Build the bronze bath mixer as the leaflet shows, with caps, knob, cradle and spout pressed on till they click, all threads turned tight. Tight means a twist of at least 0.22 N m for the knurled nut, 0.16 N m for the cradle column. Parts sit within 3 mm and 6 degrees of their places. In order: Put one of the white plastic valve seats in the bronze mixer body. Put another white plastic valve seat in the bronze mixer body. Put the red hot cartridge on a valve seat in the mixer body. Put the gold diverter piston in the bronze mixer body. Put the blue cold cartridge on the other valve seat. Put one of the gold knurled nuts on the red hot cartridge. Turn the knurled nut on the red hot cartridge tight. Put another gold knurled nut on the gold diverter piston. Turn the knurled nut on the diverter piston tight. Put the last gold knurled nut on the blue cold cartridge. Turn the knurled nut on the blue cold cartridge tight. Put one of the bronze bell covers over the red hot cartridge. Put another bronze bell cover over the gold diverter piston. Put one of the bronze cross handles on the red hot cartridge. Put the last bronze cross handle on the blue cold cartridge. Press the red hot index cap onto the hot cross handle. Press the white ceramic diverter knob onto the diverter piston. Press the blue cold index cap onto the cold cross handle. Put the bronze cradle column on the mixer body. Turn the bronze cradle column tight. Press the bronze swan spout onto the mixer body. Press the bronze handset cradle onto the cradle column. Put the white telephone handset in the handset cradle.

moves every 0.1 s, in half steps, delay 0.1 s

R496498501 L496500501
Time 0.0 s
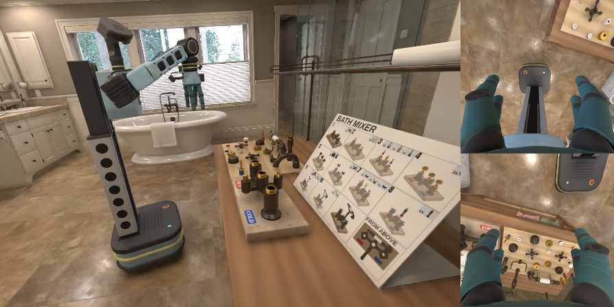C521 R461529474500600500463500593112t519434631i519566631m481566631r481434631e407507431 L440516573500600500537500407112t519566631i519434631m481434631r481566631e390473630

L496500499498500501500
L493500492492500503500
L486502477480498504500e501508508
L476504460465498510500e497512518
L468500441448494515500e495518529
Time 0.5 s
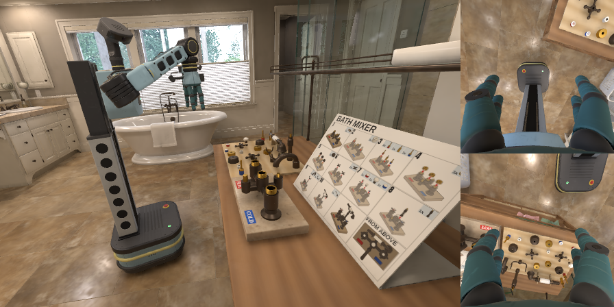C521 R461529474500600500463500593112t519434631i519566631m481566631r481434631e407507431 L438516570498600494537495407112t519566631i519434631m481434631r481566631e390474632

L458488425432490523500e495526535
L454466412417484530500e490532546
L454440406403474537500e487540551
L459408410393464546500e480546559
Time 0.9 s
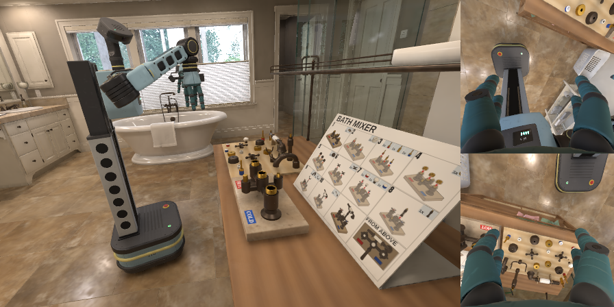C521 R461529475500600500463500593112t519434631i519566631m481566631r481434631e407506431 L431513556487588455546465418112t519566631i519434631m481434631r481566631e388478639

L475376426384452558500e477554563
L500350456380442570500e470562567
L537336496380430582500e462564568
L576344544383420596500e453568568
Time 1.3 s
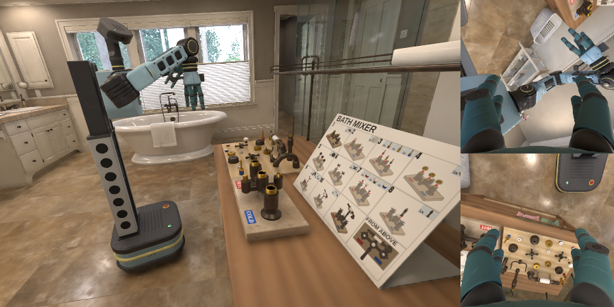C521 R461529474500600500463500593112t519434631i519566631m481566631r481434631e407507431 L428491542486535407579447469112t519566631i519434631m481434631r481566631e383487650

L617376592389410609500e446564565
L646428633402404611500e442560560
L659490660422398608500e444548548
L648550672446396604500e451540537
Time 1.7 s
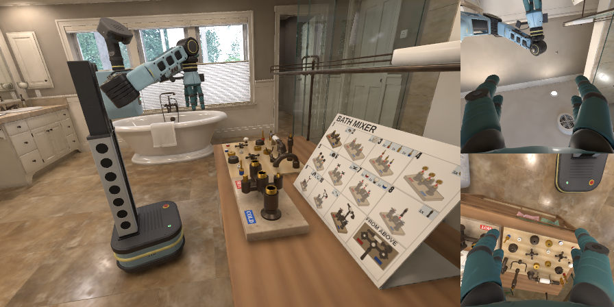C521 R461529475500600500463500593112t519434631i519566631m481566631r481434631e407507431 L450469558536479409593506536112t519566631i519434631m481434631r481566631e373496660

L619606678466400606500e450532534
L576648677479406608500e453530529
L527678670489416611500e455524523
L476696656496426615500e454518522
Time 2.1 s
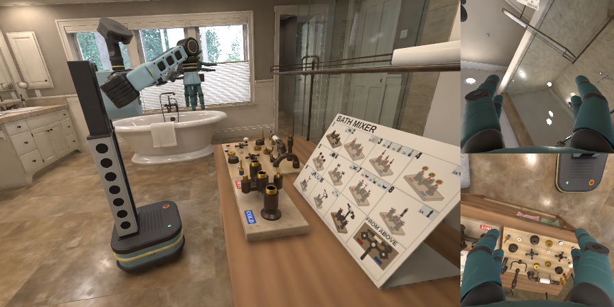C521 R461529474500600500463500593112t519434631i519566631m481566631r481434631e407507431 L471488588586504449538561569112t519566631i519434631m481434631r481566631e365501666

L427698636503438617500e456514519
L386688614509448615500e461512515
L354666593512460612500e462510513
L336640576515472607500e467508509
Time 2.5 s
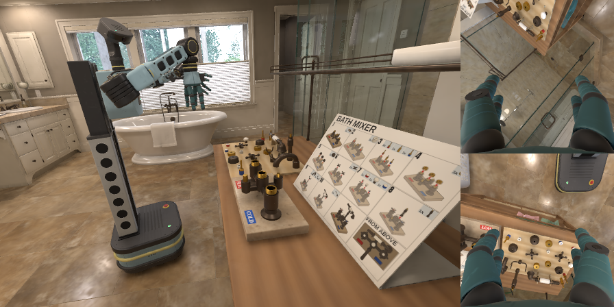C521 R461528475500600500463500593112t519434631i519566631m481566631r481434631e407507431 L459522612576562481468562572112t519566631i519434631m481434631r481566631e356504669

L331608561514480599500e470510510
L336580551515488588500
L347556541513492578500
L368536534512496568500
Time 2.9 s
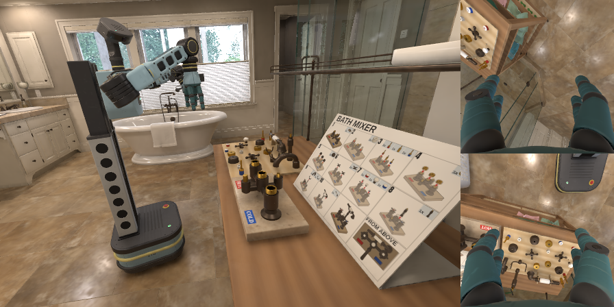C521 R461529475500600500463500593112t519434631i519566631m481566631r481434631e407507431 L430542623534594494434528569112t519566631i519434631m481434631r481566631e350505671

L391520526510500556500
L418510519508502542500
L445504512505502528500
hold
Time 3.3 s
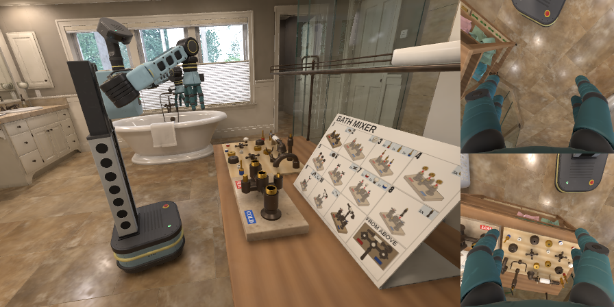C521 R461529475500600500463500593112t519434631i519566631m481566631r481434631e407507431 L411546627504600499429503570112t519566631i519434631m481434631r481566631e348505671

hold
hold
hold
hold
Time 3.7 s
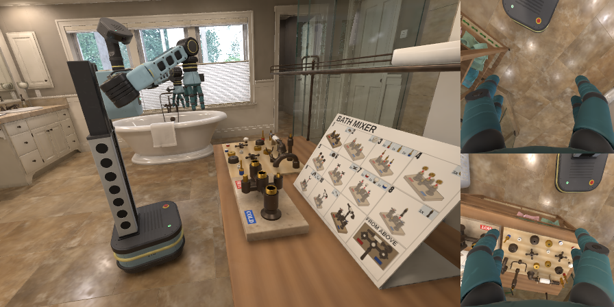C521 R461529475500600500463500593112t519434631i519566631m481566631r481434631e407507431 L409546628500600500429500570112t519566631i519434631m481434631r481566631e348505671

hold
L496498499
L494498500
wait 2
L498500501
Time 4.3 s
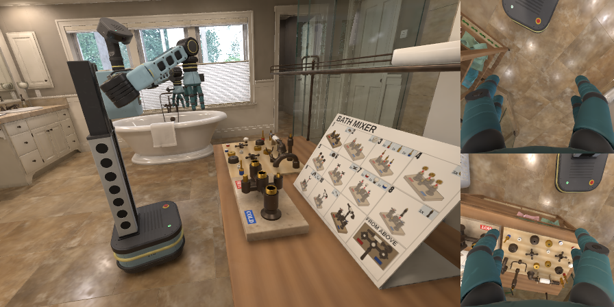C521 R461529475500600500463500593112t519434631i519566631m481566631r481434631e407507431 L409546628500600500429500570112t519566631i519434631m481434631r481566631e348504671

hold
hold
B501497498
B504491493
R499500498 B508483486
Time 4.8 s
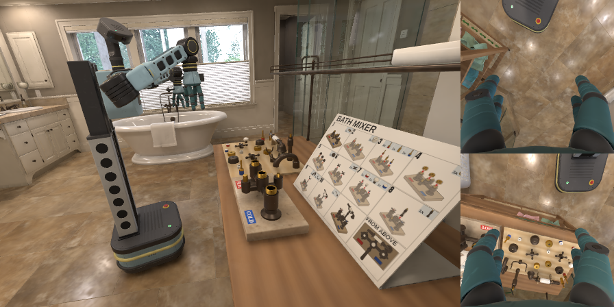C521 R461528473500600500464500593112t519434631i519566631m481566631r481434631e408507430 L410546627500600500429500571112t519566631i519434631m481434631r481566631e350504670

B513475479
B516468473
B519461467
B521455462
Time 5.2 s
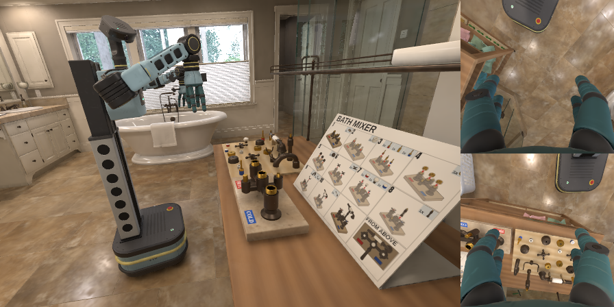C521 R466529455500600500471500596112t519434631i519566631m481566631r481434631e409506416 L427546612500600500435500576112t519566631i519434631m481434631r481566631e370505660

B523449457
B525444453
B527439450
B529436448
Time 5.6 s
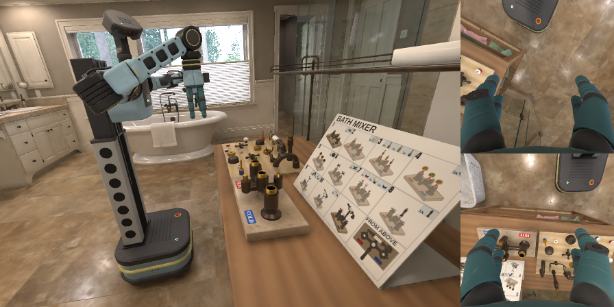C521 R471528421500600500484500599112t519434631i519566631m481566631r481434631e409507390 L453546582500600500445500584112t519566631i519434631m481434631r481566631e402504637

B530434446
B530433444
B530432443
B530432444
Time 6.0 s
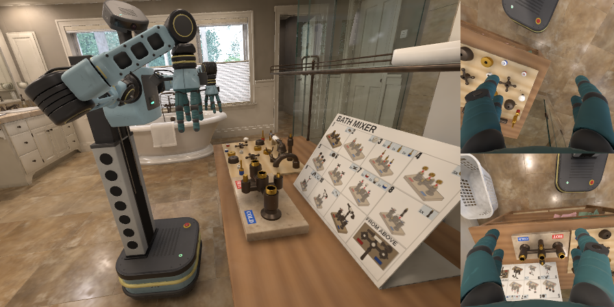C521 R471529380500600500500500600112t519434631i519566631m481566631r481434631e405507359 L479546541500600500459500591112t519566631i519434631m481434631r481566631e438504604

B529434446
B528437448
B527441450
B525445454
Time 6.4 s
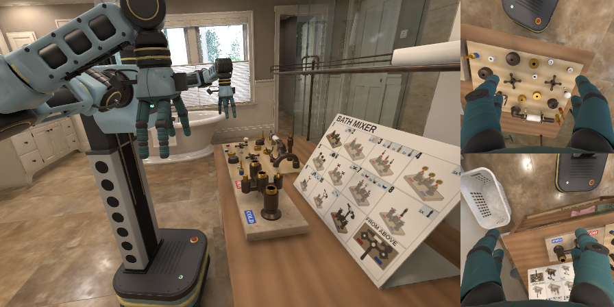C521 R465529341500600500515500599112t519434631i519566631m481566631r481434631e397507331 L497546499500600501474499596112t519566631i519434631m481434631r481566631e466504568

B523450458
B520456463
B518462469
B515469475
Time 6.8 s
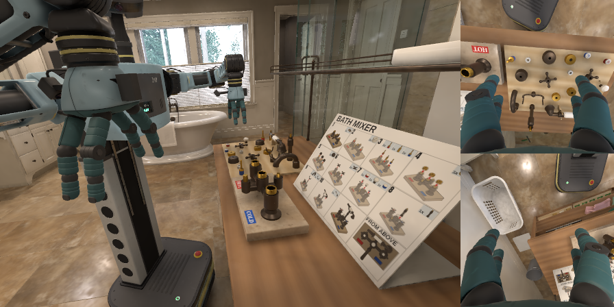C521 R457529314500600501526499597112t519434631i519566631m481566631r481434631e388507311 L506546468500600501484499599112t519566631i519434631m481434631r481566631e483504540

B512477480
B507485486
B503492494
hold
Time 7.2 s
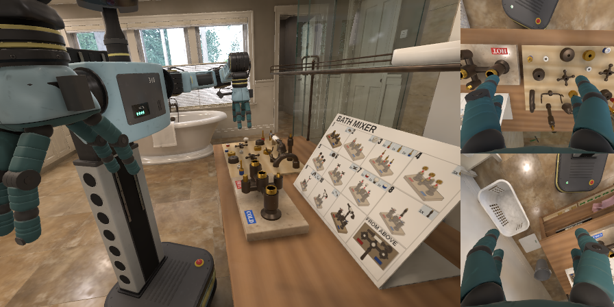C521 R453529303500600500530500596112t519434631i519566631m481566631r481434631e384507304 L509546455500600501489499599112t519566631i519434631m481434631r481566631e488504528

hold
hold
hold
hold
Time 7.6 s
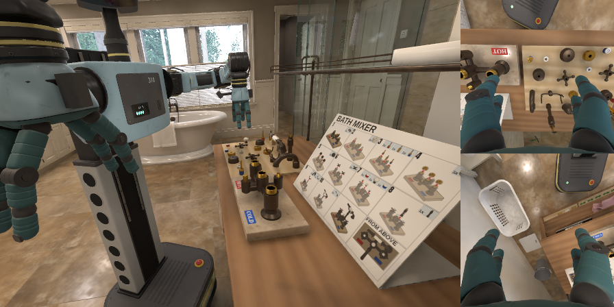C521 R453529304500600500530500596112t519434631i519566631m481566631r481434631e384507304 L509546456500600500488500599112t519566631i519434631m481434631r481566631e489504528

hold
hold
hold
hold
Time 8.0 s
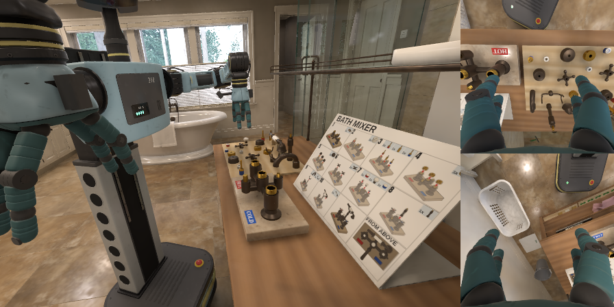C521 R453529304500600500530500596112t519434631i519566631m481566631r481434631e384507304 L509546456500600500488500599112t519566631i519434631m481434631r481566631e489504528

hold
E503500
E519502
E547505
E582509
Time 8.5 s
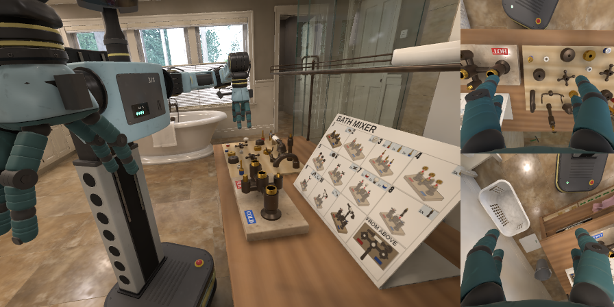C521 R453529304500600500530500596112t519434631i519566631m481566631r481434631e384507304 L509546456500600500488500599112t519566631i519434631m481434631r481566631e489504528

E614513
E638516
E652518
E655518
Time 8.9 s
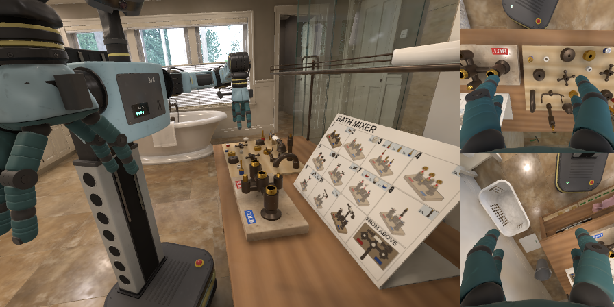C521 R453529304500600500530500596112t519434631i519566631m481566631r481434631e384507304 L509546456500600500488500599112t519566631i519434631m481434631r481566631e489504528

E647517
E628514
E599511
E563507
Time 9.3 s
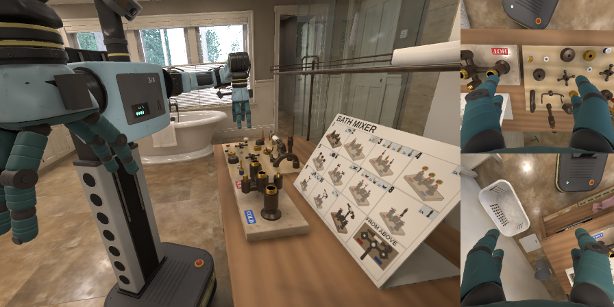C521 R453529304500600500530500596112t519434631i519566631m481566631r481434631e384507304 L509546456500600500488500599112t519566631i519434631m481434631r481566631e489504528

hold
hold
hold
hold
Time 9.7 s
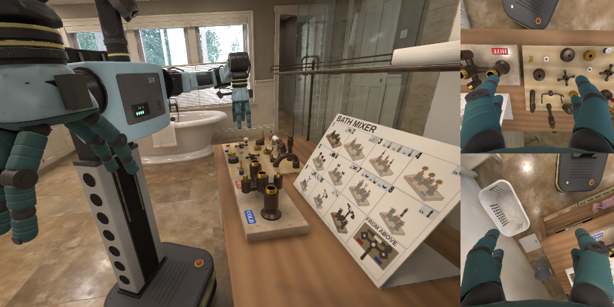C521 R453529304500600500530500596112t519434631i519566631m481566631r481434631e384507304 L509546456500600500488500599112t519566631i519434631m481434631r481566631e489504528

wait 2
L499506512
L500514523
L501522533
L502526538500498500500t500495500i500505500m500505500r500495500
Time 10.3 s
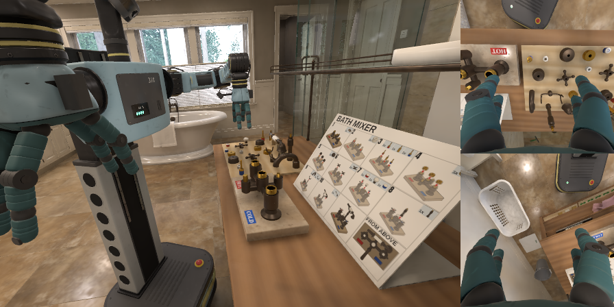C521 R453529304500600500530500596112t519434631i519566631m481566631r481434631e384507304 L509547458500600500488500599112t519566631i519434631m481434631r481566631e486505531

L502530540t500487504i500519505m500519505r500481505
L501530542500496500500t500496500i500504500m500504500r500496500
L501530542t500497499i500503499m500503499r500497499
L501530542500496500500t500495497i500503497m500503497r500497497
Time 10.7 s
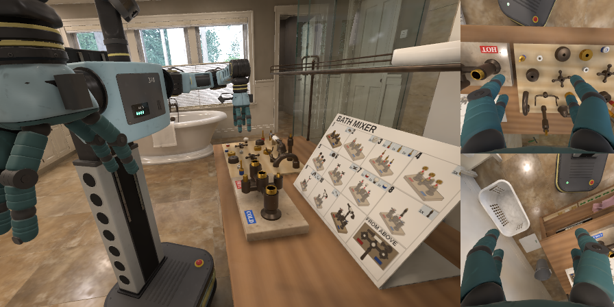C521 R453529304500600500530500596112t519434631i519566631m481566631r481434631e384507304 L510552465500600500487500599098t519558633i519444633m481444633r481556633e481506536

L501530542500496500500t500491502i500515502m500515502r500485502
L501530542500496500500t500497499i500502499m500502499r500498499
L501528542500496500500t500496499i500503499m500503499r500497499
L503528542501496498500t500493498i500505498m500505498r500495498
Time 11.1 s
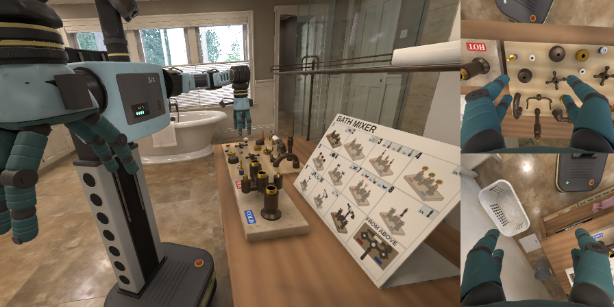C521 R453529304500600500530500596112t519434631i519566631m481566631r481434631e384507304 L510558472500600500485500599086t519552632i519450633m481450633r481550633e475507540

L501528542501494498500t500495500i500508500m500508500r500492500
L501530542500494500500t500480500i500531498m500531498r500469498
L501530542500494500500t500494501i500504500m500504500r500496500
L504528540500494500500t500495500i500503499m500503499r500497499
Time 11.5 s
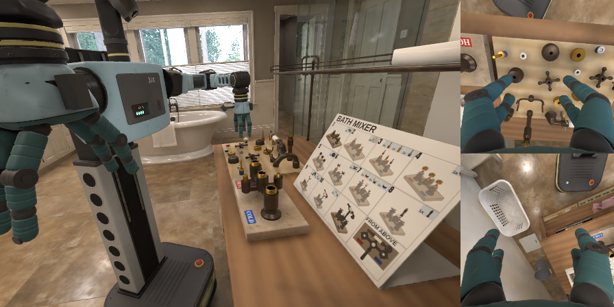C521 R453529304500600500530500596112t519434631i519566631m481566631r481434631e384507304 L511563479500600500482500598059t519540631i519464632m481464632r481536632e469506544

L504528540t500498500i500497500m500497500r500503500
L502528540500494500500t500495500i500505500m500505500r500495500
L501530542500494500500i500505500m500505500r500495500
L501530542500494500500t500495500i500505500m500505500r500495500
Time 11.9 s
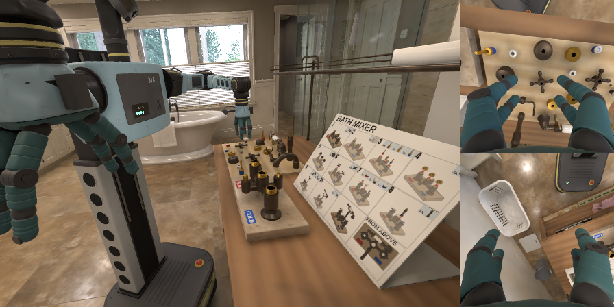C521 R453529304500600500530500596112t519434631i519566631m481566631r481434631e384507304 L511568486500600500478500598054t519536631i519465631m481465631r481535631e464506546

L503528542501494498500t500495500i500505500m500505500r500495500
L501528542t500495500i500505500m500505500r500495500
L501528542500496500500t500494500i500506500m500506500r500495500
L501530542500496500500t500494500i500506500m500506500r500494500
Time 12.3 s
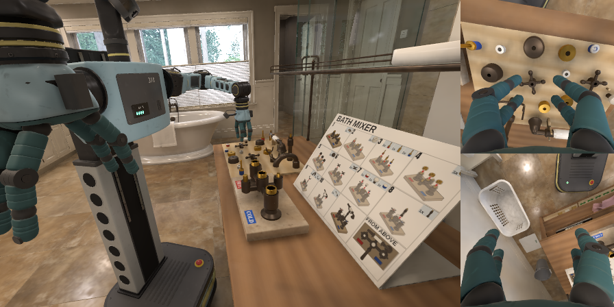C521 R453529304500600500530500596112t519434631i519566631m481566631r481434631e384507304 L512573493500600500475500597044t519530632i519470631m481470631r481530631e460505548

L502530540500494500500t500498499i500502499m500502499r500498499
L502530540t500488497i500518495m500518495r500482495
L502528540500496500500t500498499i500503499m500503499r500497499
L501528542502496501500t500489497i500517495m500517495r500483495
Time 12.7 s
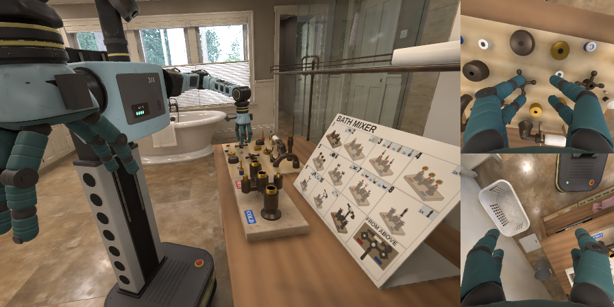C521 R453529304500600500530500596112t519434631i519566631m481566631r481434631e384507304 L513579500500600500473500596026t519522630i519479630m481479630r481521630e457504549

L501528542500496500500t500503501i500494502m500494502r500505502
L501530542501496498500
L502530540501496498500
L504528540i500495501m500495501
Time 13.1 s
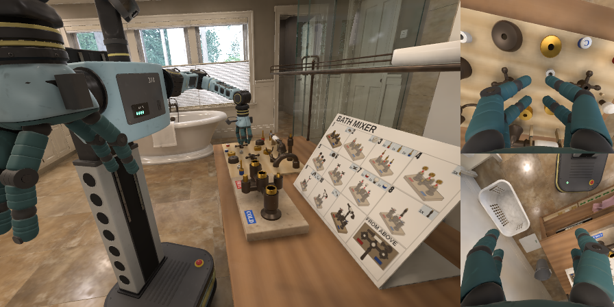C521 R453529304500600500530500596112t519434631i519566631m481566631r481434631e384507304 L513584507500600500471500596027t519522630i519479630m481479630r481520630e455504549

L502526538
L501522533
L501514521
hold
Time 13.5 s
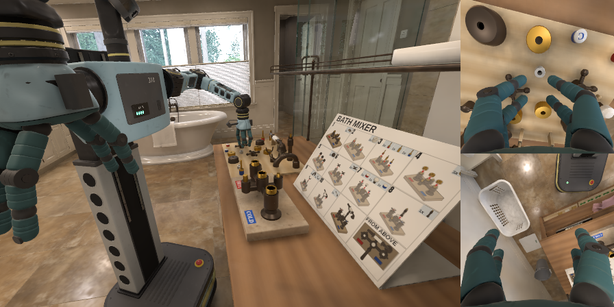C521 R453529304500600500530500596112t519434631i519566631m481566631r481434631e384507304 L514588513500600500470500595031t519523631i519476631m481476631r481523631e454503550

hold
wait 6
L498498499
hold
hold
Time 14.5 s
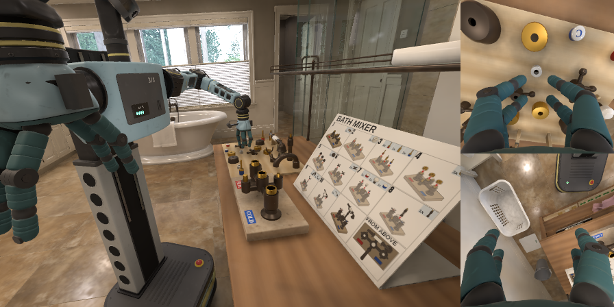C521 R453529304500600500530500596112t519434631i519566631m481566631r481434631e384507304 L514589514500600500470500595031t519523631i519476631m481476631r481523631e454503550

L496500482500498500500
L493498463500494500500
L487496426500480500500
L483494394500460500500
L480496366500440500500
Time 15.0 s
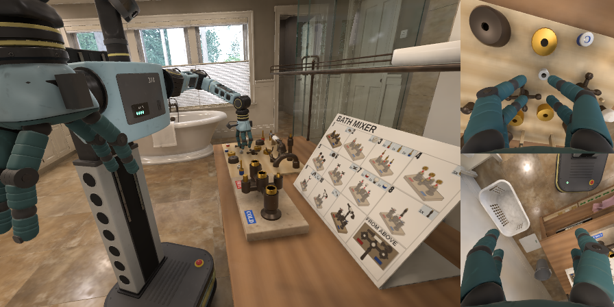C521 R453528304500600500530500596112t519434631i519566631m481566631r481434631e384506304 L513588506500600500463500593031t519523631i519476631m481476631r481523631e458505548

L477498355498428499500
L477500355498430499500e589536455
L476502365498438499500
L483502394498458499500
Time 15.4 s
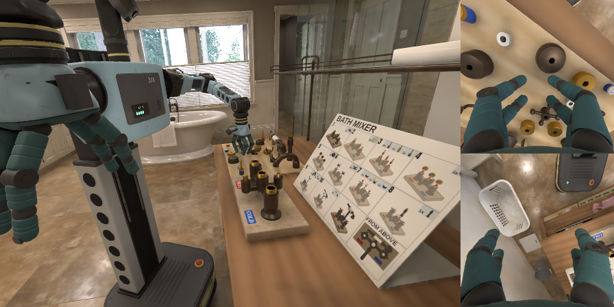C521 R453529304500600500530500596112t519434631i519566631m481566631r481434631e384506304 L509588481500600501430500571031t519523631i519476631m481476631r481523631e472511541

L486502428498476499500
L492500461
hold
hold
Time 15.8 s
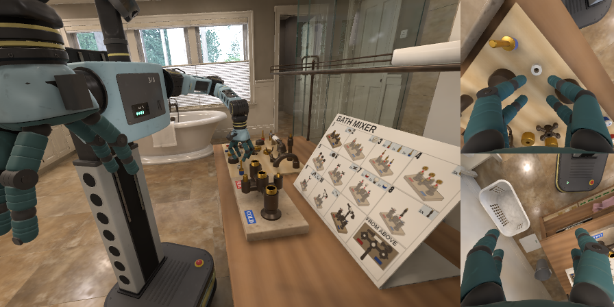C521 R453529304500600500530500596112t519434631i519566631m481566631r481434631e384507304 L507589468500600500420500560031t519523631i519476631m481476631r481523631e479514537

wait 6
L499500502
hold
hold
L497510503
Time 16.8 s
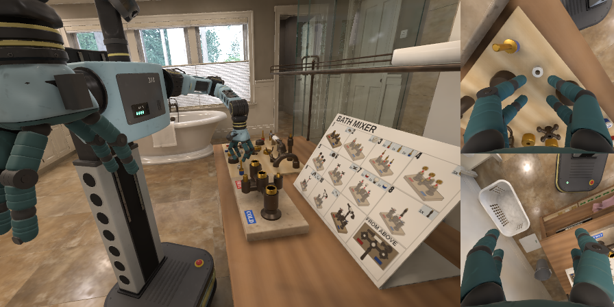C521 R453529304500600500530500596112t519434631i519566631m481566631r481434631e384507304 L507589468500600500420500561031t519523631i519476631m481476631r481523631e479514537

L497520503
L497532503
L498538501
L498538501
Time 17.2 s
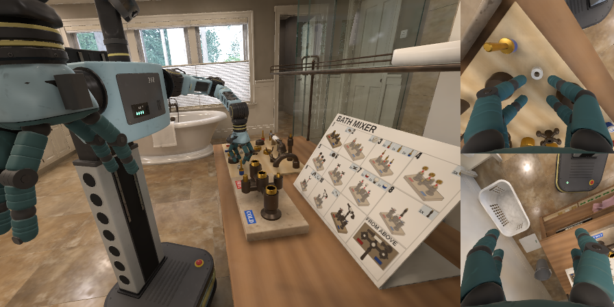C521 R453529304500600500530500596112t519434631i519566631m481566631r481434631e384507304 L507594469500600500420500561031t519523631i519476631m481476631r481523631e479515536

L498532501500500500500
hold
L498508501
hold
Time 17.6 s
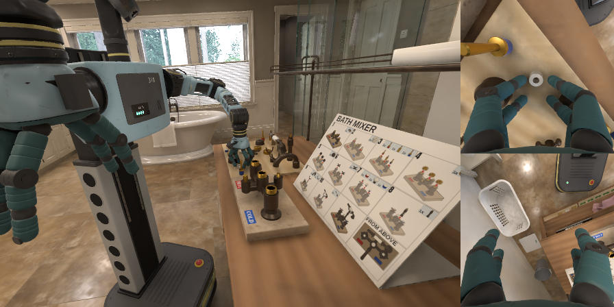C521 R453529304500600500530500596112t519434631i519566631m481566631r481434631e384507304 L507598469500600500420500560031t519523631i519476631m481476631r481523631e480517535

Lt500495500i500506500m500506500r500494500
Lt500498500i500502499m500502499r500498499
Lt500496499i500507498m500507498r500493498
Lt500493498i500512496m500512496r500488496
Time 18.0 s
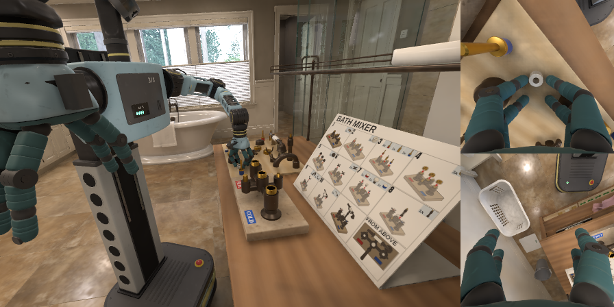C521 R453529304500600500530500596112t519434631i519566631m481566631r481434631e384507304 L507598469500600500420500561024t519520631i519479630m481479630r481520630e480517535

hold
Lt500498501i500501501m500501501r500498501
Lt500504501i500495502m500499503r500501503
Lm500498503r500502503
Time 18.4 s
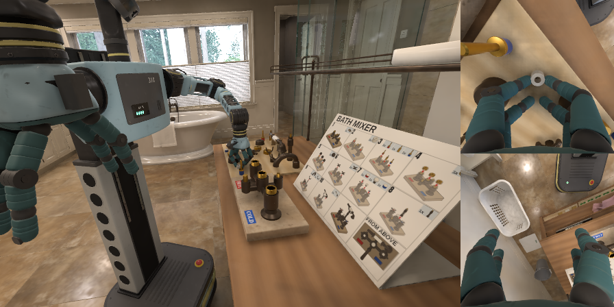C521 R453529304500600500530500596112t519434631i519566631m481566631r481434631e384507304 L507598469500600500420500561018t519518631i519483630m481486629r481513630e480517535

Lm500501502
Lt500496499i500504499m500501499r500498499
Lt500496500i500504500m500501500r500499500
Lm500501500
Lt500497501i500503501
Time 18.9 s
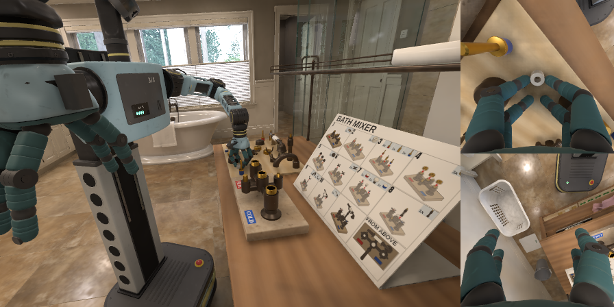C521 R453529304500600500530500596112t519434631i519566631m481566631r481434631e384507304 L507598469500600500420500561018t519517630i519483630m481487630r481512631e480517535

Lt500499499i500502499m500502499r500497499
Lt500496498i500507497m500507497r500493497
hold
Lt500495499i500508498m500507498r500493498
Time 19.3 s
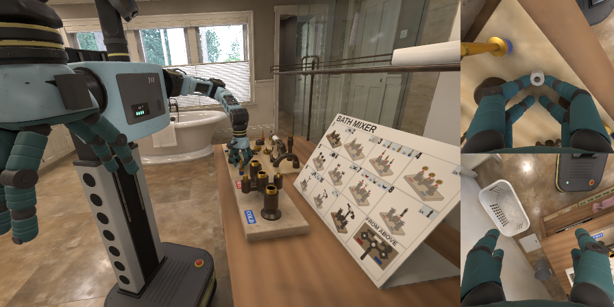C521 R453529304500600500530500596112t519434631i519566631m481566631r481434631e384507304 L507598469500600500420500561016t519517630i519485630m481492629r481508629e480517535

Li500507498
hold
Lt500495499i500508498r500496499
Lt500494498i500509497m500504498
Lr500496498
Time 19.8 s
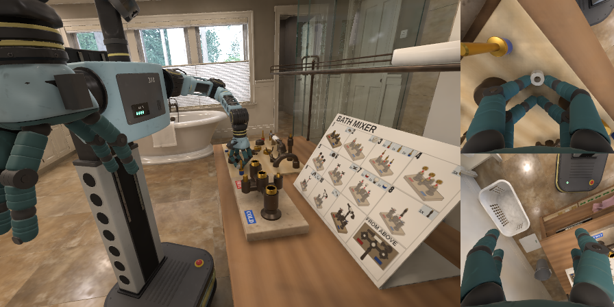C521 R453529304500600500530500596112t519434631i519566631m481566631r481434631e384507304 L507598469500600500420500561015t519516631i519485631m481493629r481506629e480517535

L498496499i500510497m500505498r500495498
L500482500t500494498
L501464496i500510496m500505498
L513438481500502500500i500511496
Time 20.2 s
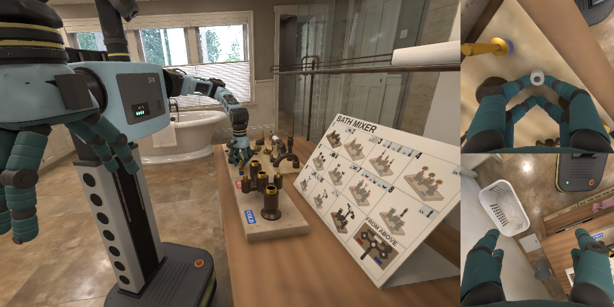C521 R453529304500600500530500596112t519434631i519566631m481566631r481434631e384507304 L507595469500600500420500561015t519516631i519485631m481493629r481506629e479516536

L526416457m500506498
L538402429500506500500t500493498r500494498
L542398406500508500500e571486430
L539410384500512500500i500511496r500494497
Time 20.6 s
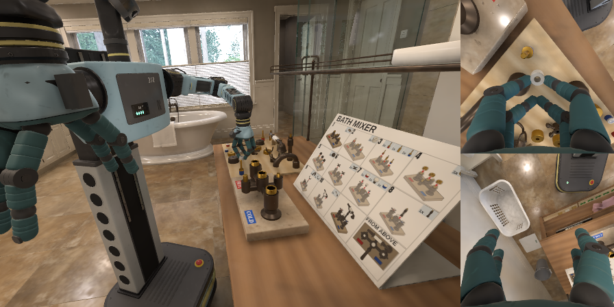C521 R453529304500600500530500596112t519434631i519566631m481566631r481434631e384507304 L513580458500600500422500563015t519516631i519485631m481493629r481506629e487515529

L535424371500512500500
L532448364500510500500
L531468370500508500500
L526486395498506499500
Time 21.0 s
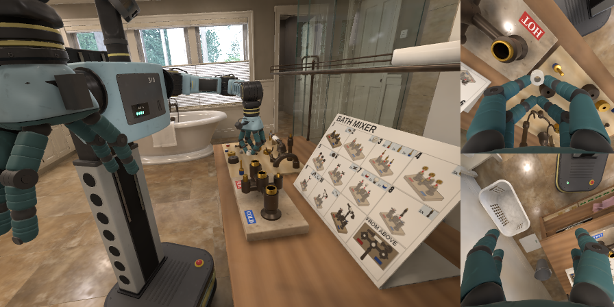C521 R453529304500600500530500596112t519434631i519566631m481566631r481434631e384507304 L519569435499600501426499567015t519516631i519485631m481493629r481506629e500514509

L518496426
L508500461
hold
hold
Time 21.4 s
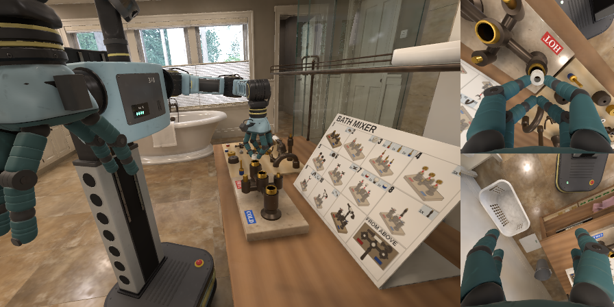C521 R453529304500600500530500596112t519434631i519566631m481566631r481434631e384507304 L522569425499600500427499569015t519516631i519485631m481493629r481506629e503514500

hold
hold
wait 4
L499506504
L499512504
